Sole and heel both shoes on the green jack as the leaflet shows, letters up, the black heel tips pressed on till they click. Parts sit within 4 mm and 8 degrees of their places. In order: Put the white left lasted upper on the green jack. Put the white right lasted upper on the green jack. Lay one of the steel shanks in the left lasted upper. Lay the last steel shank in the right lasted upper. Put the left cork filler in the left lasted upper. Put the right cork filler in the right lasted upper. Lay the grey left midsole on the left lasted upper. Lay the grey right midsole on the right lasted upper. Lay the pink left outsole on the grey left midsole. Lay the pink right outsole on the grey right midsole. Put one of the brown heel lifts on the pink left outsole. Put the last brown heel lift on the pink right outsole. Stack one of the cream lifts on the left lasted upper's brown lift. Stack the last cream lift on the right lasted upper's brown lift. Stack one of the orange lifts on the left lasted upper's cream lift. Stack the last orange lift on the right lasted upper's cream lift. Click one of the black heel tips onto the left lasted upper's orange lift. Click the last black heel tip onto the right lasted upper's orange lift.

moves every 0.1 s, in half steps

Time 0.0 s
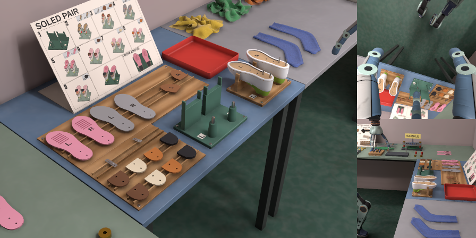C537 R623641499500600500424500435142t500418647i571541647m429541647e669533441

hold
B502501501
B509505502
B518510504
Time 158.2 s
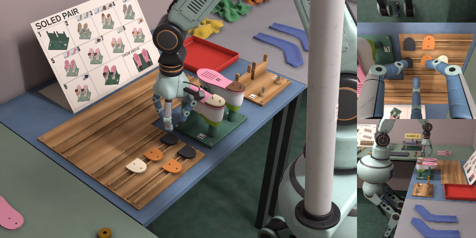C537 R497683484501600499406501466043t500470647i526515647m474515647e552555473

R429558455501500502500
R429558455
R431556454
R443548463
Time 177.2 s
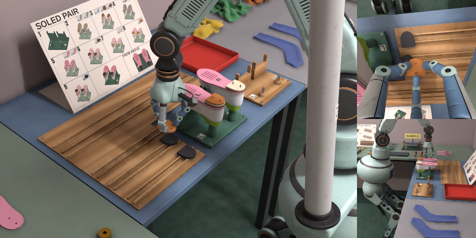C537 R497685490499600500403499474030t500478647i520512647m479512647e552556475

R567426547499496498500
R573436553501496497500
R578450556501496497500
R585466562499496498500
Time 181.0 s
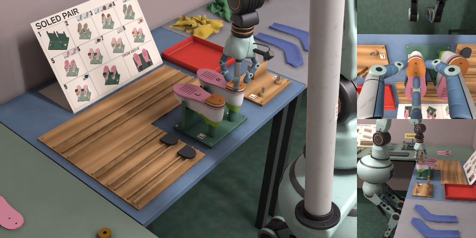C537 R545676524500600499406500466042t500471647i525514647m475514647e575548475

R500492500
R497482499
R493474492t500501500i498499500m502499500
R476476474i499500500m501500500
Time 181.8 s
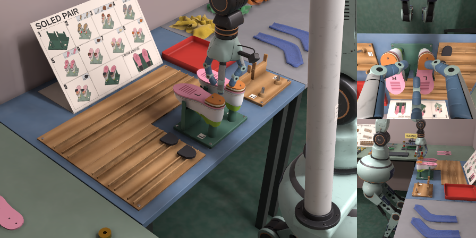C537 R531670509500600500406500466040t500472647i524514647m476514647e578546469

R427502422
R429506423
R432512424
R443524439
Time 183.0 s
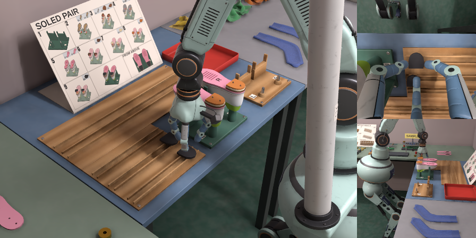C537 R509700485501600500406501466040t500472646i524514647m476514647e547559476

hold
R500500500
R500500500
R500504500
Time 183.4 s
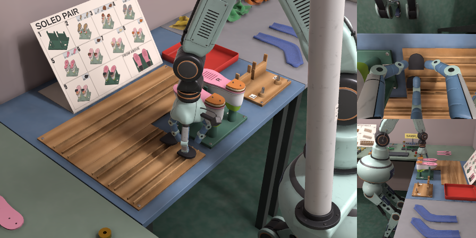C537 R509700485500600500406500466040t500472646i524514647m476514647e546559477

R500516500
R499528498500502500500
R497530499
R498524501
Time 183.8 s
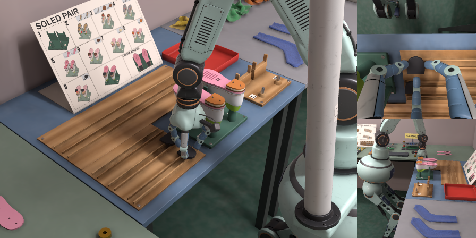C537 R509706485500600500406500467040t500472646i524514647m476514647e542562478

R500514500
hold
hold
Ri495496500m505496500
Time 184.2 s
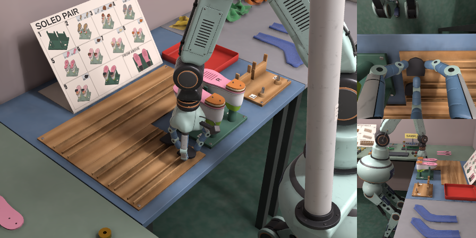C537 R509707485500600500406500467040t500472646i524514647m476514647e541563479

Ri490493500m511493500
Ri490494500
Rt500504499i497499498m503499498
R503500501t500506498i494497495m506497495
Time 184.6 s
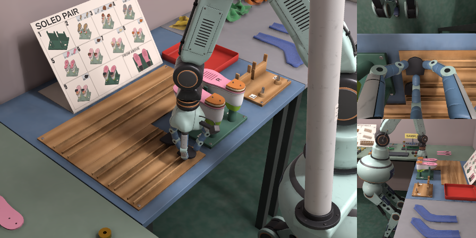C537 R509706485500600500406500467033t500473646i521512648m479511648e541563478

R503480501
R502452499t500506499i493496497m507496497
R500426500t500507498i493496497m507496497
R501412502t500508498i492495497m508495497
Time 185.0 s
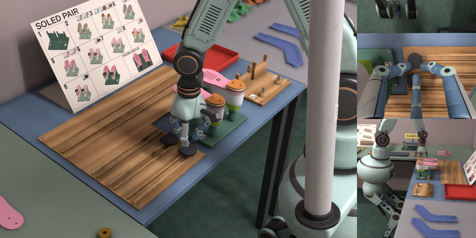C537 R509695485500600500406500467019t500480644i514508644m486508644e549557476

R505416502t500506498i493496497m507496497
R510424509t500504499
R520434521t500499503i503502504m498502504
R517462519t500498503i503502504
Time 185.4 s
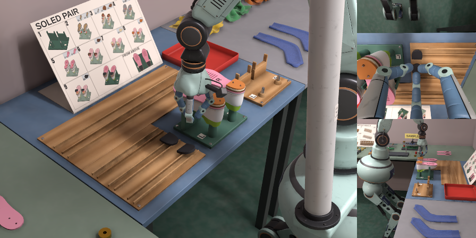C537 R512680487500600500406500467010t500484644i510506643m490505643e564550472

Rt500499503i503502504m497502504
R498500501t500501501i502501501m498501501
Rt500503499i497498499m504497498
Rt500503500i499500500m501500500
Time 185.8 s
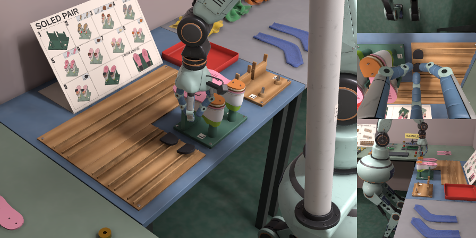C537 R512679488500600500406500467013t500484646i513507646m488507646e566549471

Rt500502499i498499499m502499499
R496498501499500498500t500498500i502501500m498501500
R492494503499502496500t500492500i507504500m493504500
R486502503495504491500t500488501i512507501m488507501
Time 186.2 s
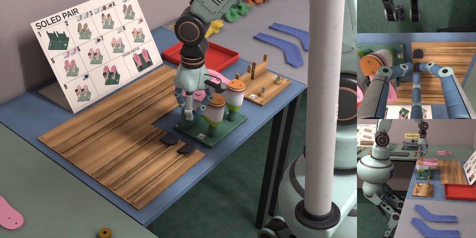C537 R511678488502600499405502468020t500480646i515509646m485509646e565550471

R480512505491504486500t500490500i511506501m489506501
R481518507491504486500t500494500
R487518505494504487500
R492524503494504487500
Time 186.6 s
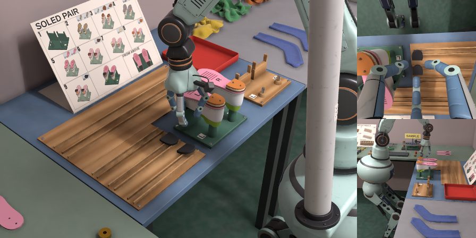C537 R508682489513599493405510470039t500472646i524514647m476514647e556554475

R494534502494504487500
R494556502495502491500
R496578501
R500576500
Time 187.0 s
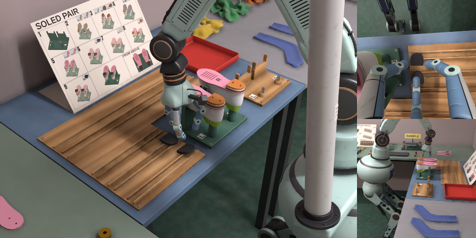C537 R507693489518598490405514471040t500472646i525514647m476514647e545561480

R502562499
R500534500
R500514500
hold
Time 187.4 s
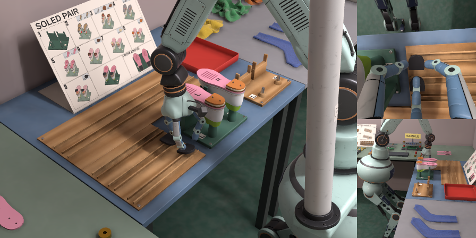C537 R508702489518598490405514471040t500472646i525514647m476514647e539566482

hold
R498502501495500498500
R497508503491500492500
R497510503488500489500
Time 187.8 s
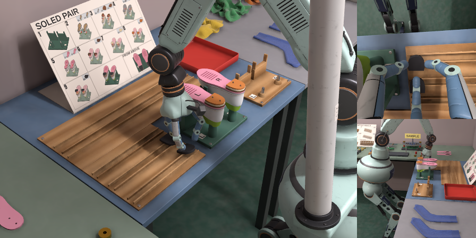C537 R507703490521597485406516471040t500472646i525514647m476514647e538567483

R499510503488500489500
R498510501491500492500
R500512500492500494500
R501516497
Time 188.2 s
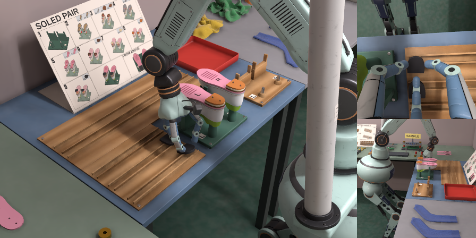C537 R507705489526594479407519469039t500472646i525514647m477513646e534572486

R503518497
R504512499m497502501
R504510499499500498500t500506500i495497500m502499502
Rt500512500i489494500m507496502
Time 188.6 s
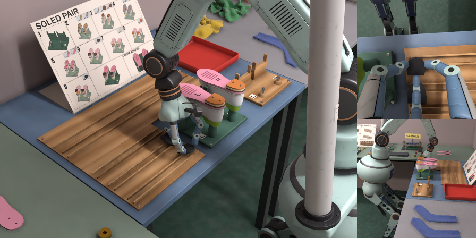C537 R508706489526594479407519469035t500473646i524514647m481511645e533573486

Rt500512500
Rt500502499i496498498m501500499
Rt500505497i492496496m504498497
Rt500508495i489493494m507496495
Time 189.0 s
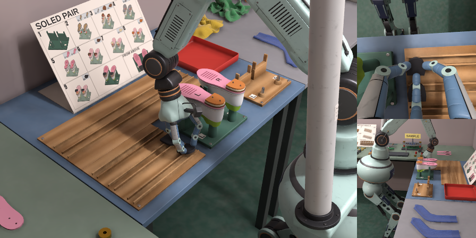C537 R508707489527594478407519469025t500478647i520512647m486508645e533573487

hold
Ri489493495
Rt500502500i497498499m500500501
Rt500499501i501501501m497502502
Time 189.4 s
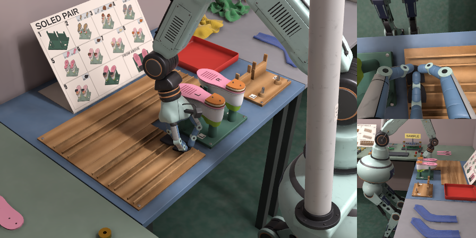C537 R508707489527594478407520469008t500485644i510506643m492505642e533573487

Ri503501502m497502503
Rt500501501i500500501m499501502
Rt500502500i498499500m500500501
Rt500504499i496498498m501499500
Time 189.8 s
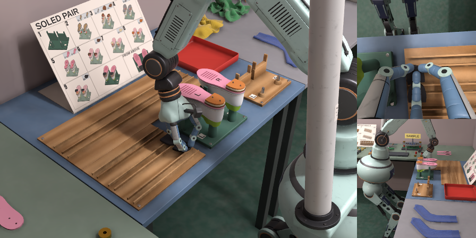C537 R508707489527594478407520469008t500486645i511506644m492505642e533573487

Rt500505498i495497497m503498499
R498494501t500503499i497498499m501499500
R493480504501500502500i498499500m500500501
R492470507504498505500t500499500i499500500m498501501
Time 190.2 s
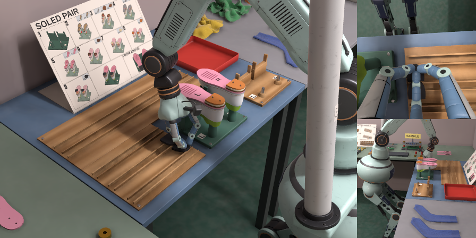C537 R507704490526594479407519469003t500488644i509505643m493504643e534572486

R494472506508498510500t500494502i506504502m492505503
R492478507508498512500t500487503i513507503m486509504
R487486511508498512500t500486502i515508503m484509503
R482492517511498513500
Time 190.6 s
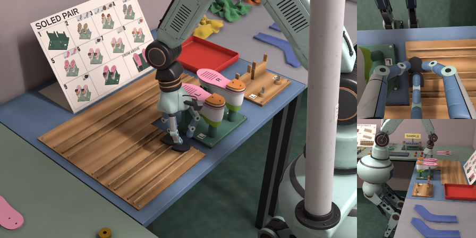C537 R504700492518597486406513469032t500475647i521512646m480512646e538567484

R481496519512498515500t500495500
R479498520512496515500
R479500520512496515500m499501500
R481502519512498515500
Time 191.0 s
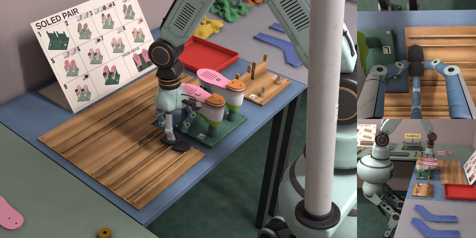C537 R500700497507600494406504467040t500472647i524514647m476514646e540565483

R483500519512498515500
R486500513510498511500
R492500507
hold
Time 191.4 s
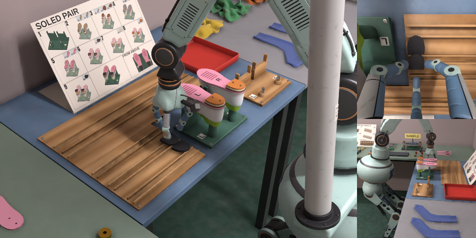C537 R497700499500600500406500466040t500472647i524514647m476514646e541565483

hold
hold
R499516498t500502499i497498499m502499499
R499530498t500506498i493496497m507496498
R499532498t500502499i497499499m502499499
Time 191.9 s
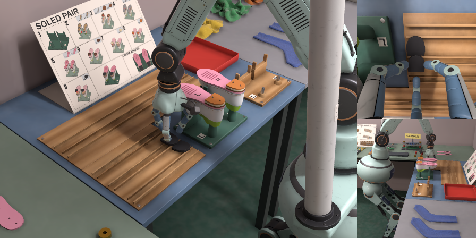C537 R497702499500600500406500466038t500473646i523513646m476514646e539566483

R499526498t500504499i495497498m505497498
R500514500t500498502i503502502m498501502
R500504500
Rt500508501i494497502m497502501
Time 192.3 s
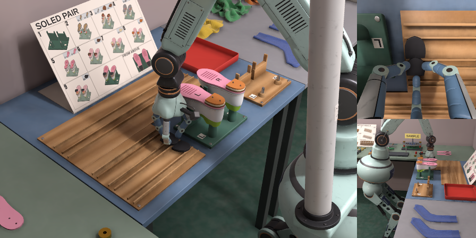C537 R497707499500600500406500466031t500476646i519511645m479512646e537568484

Rt500501500i500500501m503498499
Rt500506498i495497499m509495497
Rt500508495i491495495m513493495
Ri492495496
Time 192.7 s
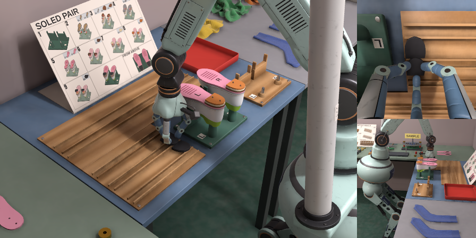C537 R497706499501600500406500466025t500478646i515509644m481512646e537568484

Rt500508497
Rt500503499i499499500m505496498
Rt500500501i501500501m500499501
Rt500498504i504502505m496502505
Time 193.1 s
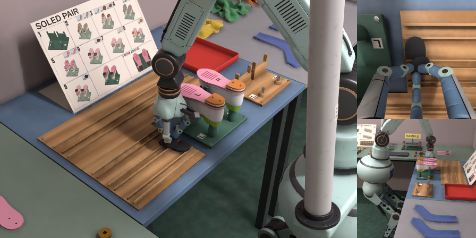C537 R497707499500600500406500466010t500485644i511506642m489506643e537568484

Rt500498503m497502504
Rt500501502i502501503m498501503
R500500500t500502500i501501501m500500501
R500494500t500506498i496498499m504497499
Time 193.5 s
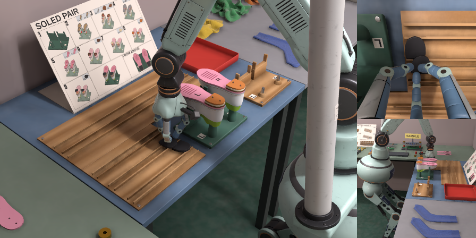C537 R497706499500600500406500466011t500485646i511506645m489507645e537568484

R500486500t500504498i497499499m503498498
R499482498500502500500t500496499i504502500m496502500
R501484496t500486501i513508502m487508502
R497486492500504500500t500484502i516509503m484509503
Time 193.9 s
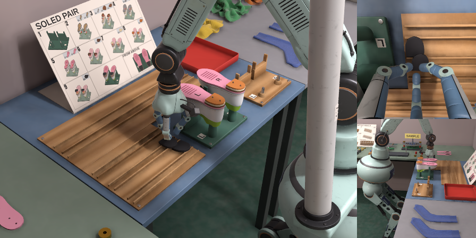C537 R497703498500600500405500468022t500479646i516509645m484509645e539566483

R497488492500506500500m488507502
R497492492500504500500
R499496492500504500500t500498500
R500500494500504500500
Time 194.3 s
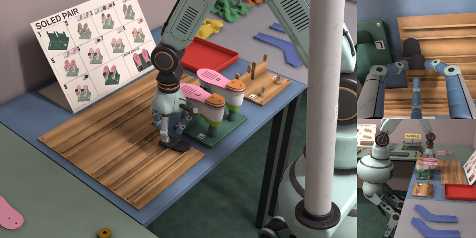C537 R497701496500600500404500471041t500471647i524514647m475514647e540565482

R499500496
R499500496500502500500
R499500498
hold
hold
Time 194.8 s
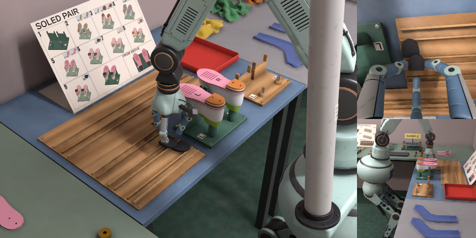C537 R496701496500600500404500472041t500471646i525514647m475514647e540565481

R500512500
R497524499
R497528499
R500522500
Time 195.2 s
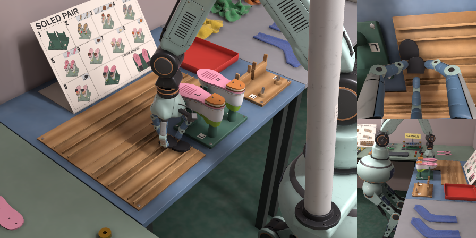C537 R496705496500600500404500472042t500471646i525514647m475514647e537567482

R500512500
R500504500
hold
Rt500506500i494497500m506497500
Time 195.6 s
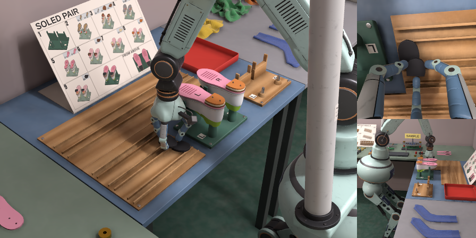C537 R496707496500600500404500472042t500471646i525514647m475514647e536568483

Rt500512500i489494500m511494500
Rt500501500i489493499
Rt500502499i496497498m503498498
Rt500504497i493495495m507496495
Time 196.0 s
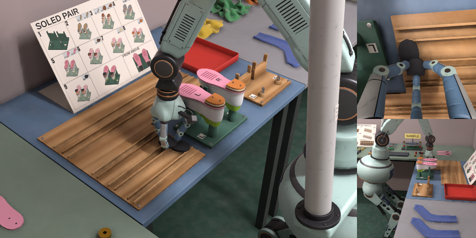C537 R496706496500600500404500472034t500474647i521512648m479512648e537568483

hold
Rt500507498i491495496m508496497
Rt500506499i491495497m509495497
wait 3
R502478499
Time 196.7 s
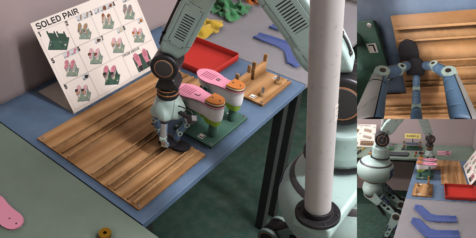C537 R496706496500600500404500472029t500477646i519511647m480511647e537568483

R503448501
R503422501
R504410501
R514416504
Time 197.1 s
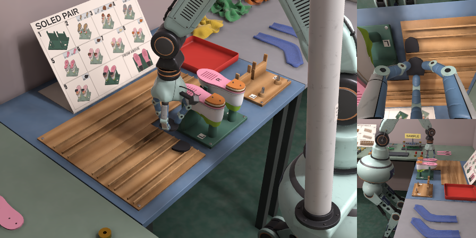C537 R497689496500600500404500472029t500477646i519510647m480511647e547559479

R528430507500498500500
R547434513499494503500
R564434520499494503500
R577442522500494500500
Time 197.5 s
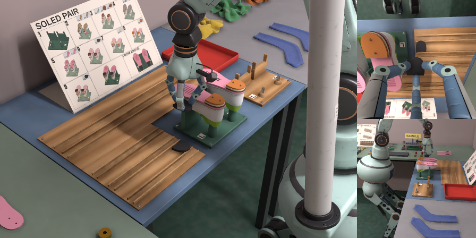C537 R508675499498600500405498469029t500477647i519510647m480511647e563551474

R584452522500494500500
R584470524500494500500
R581488525500494500500
R561504517
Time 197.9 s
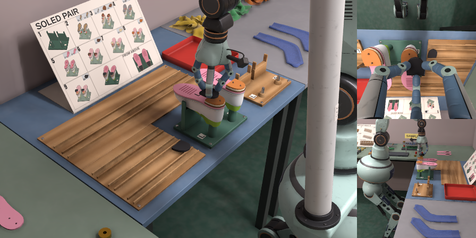C537 R524669504497600500406497465029t500477647i519510647m480511647e578546468

R536512511
R515510506
hold
hold
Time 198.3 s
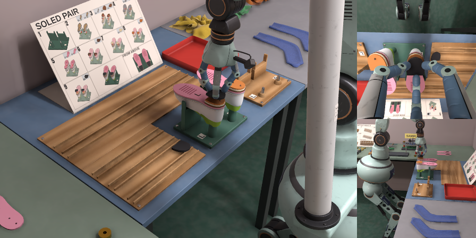C537 R529671505497600500407497465029t500477647i519510647m480511647e579546468

hold
hold
R498506501501500497500
R498512501502500495500
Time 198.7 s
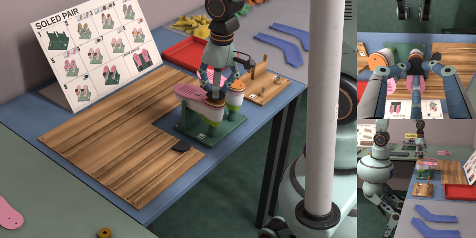C537 R529671505498600500407498465029t500477647i519510647m480511647e578546468

R498512501
R500508500
R500508500
R500508500
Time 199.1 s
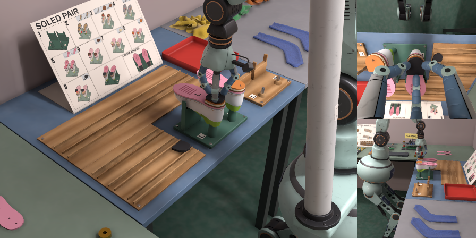C537 R529674505500600501407500465029t500477647i519510647m480511647e576547469

R500512500
R500514500
R500518500
R500522500
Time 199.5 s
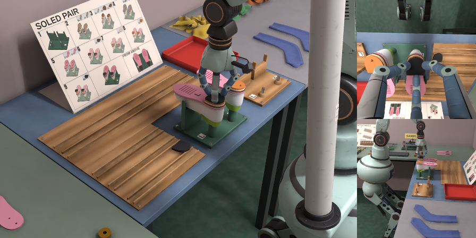C537 R528674505499600501406500465029t500477646i520510646m480511647e575547470

hold
hold
R503510501
R503500501
R500496500
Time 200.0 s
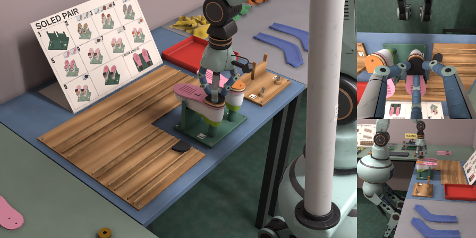C537 R529674505500600501406500465029t500477646i520511647m480511647e576547470

R500492500
hold
hold
hold
R502502499
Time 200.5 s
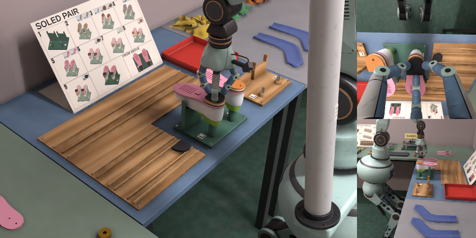C537 R528673505499600501406500465029t500477647i519511647m480511647e576547469

R502504499
R500504500t500503498i495497497m506497497
Rt500498499i501501499m500501499
R500500500t500495500i505503500m496503500
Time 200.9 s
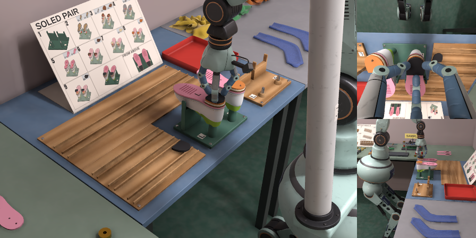C537 R529674505499600501406500465030t500476646i520511646m480511646e576547470

Ri505504500m495503500
hold
Ri502501500m498501500
R500498500
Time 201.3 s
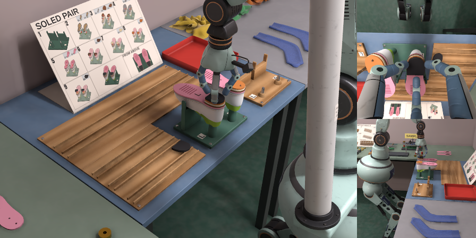C537 R529674505499600501406500465040t500472646i524514646m476514647e576547470

R500494500t500494500i505503500m495503500
R497486499t500493500i506503500
R488478496i505503500m495503500
R466482486501500502500
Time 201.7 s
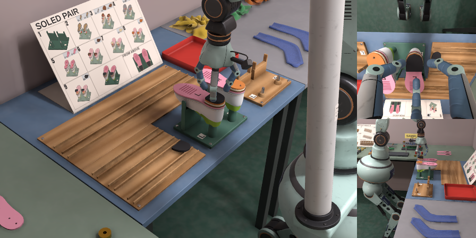C537 R527670504499600501406500465052t500466646i530517646m471517647e577546468

R439494477501500504500m499501500
R420508470501500504500
R412518467503500503500
R426532470504498505500
